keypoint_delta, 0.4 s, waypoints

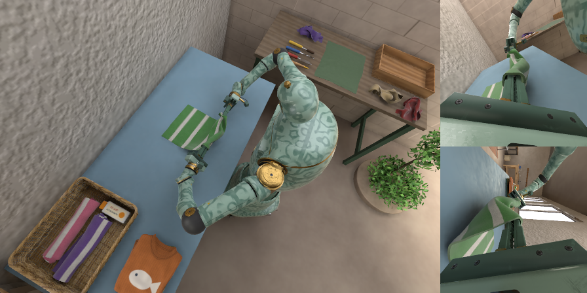R 147 1014 684, -43 6 -90, 22 -96 -17, 4. L 43 1014 474, 44 5 90, 68 64 -37, 3. Base. Camera 1148, 11 90 43, 99 -12 0

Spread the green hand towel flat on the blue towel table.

R500501500502495497498503500 L501502499503502499496496502 B500500500
